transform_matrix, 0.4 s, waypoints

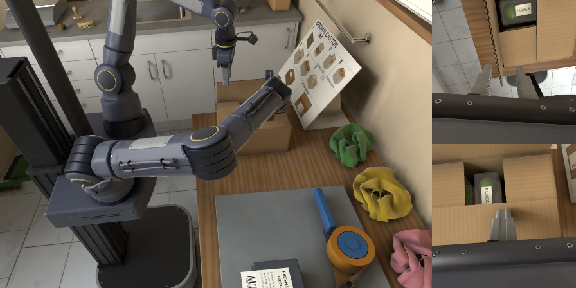R 561 55 1000, 1 58 -81, 100 -2 0, 0. L 451 162 1089, 0 0 -100, -26 -97 0, 36. Base. Camera 351 -725 1657, 4 71 -71, 99 -10 -5
right matrix: 0.011 1.000 0.012 0.561 0.811 -0.016 0.584 0.055 0.585 0.003 -0.811 1.000; gripper: 0.000
left matrix: 0.967 -0.256 0.002 0.451 -0.256 -0.967 -0.002 0.162 0.002 0.002 -1.000 1.089; gripper: 0.036
base: 0.000 0.000 0.000

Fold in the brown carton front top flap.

right matrix: 0.014 1.000 0.008 0.561 0.818 -0.016 0.575 0.052 0.575 -0.001 -0.818 0.995
left matrix: 1.000 -0.030 -0.003 0.440 -0.030 -1.000 0.004 0.142 -0.003 -0.004 -1.000 1.062
